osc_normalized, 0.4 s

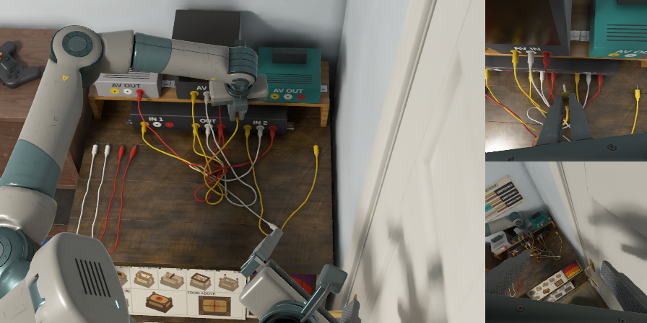R 305 -222 676, 66 29 -69, 5 -93 -36, 128. L 726 301 170, 16 21 -97, 76 -65 -2, 11. Base. Camera -41 -419 1527, 41 38 -83, 66 -75 -1

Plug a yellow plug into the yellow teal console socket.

[0.000, -0.005, -0.001, 0.000, 0.000, 0.000, -1.00, 0.440, -0.188, -0.132, 0.001, -0.003, -0.211, 1.00, 0.000, 0.000, 0.000]
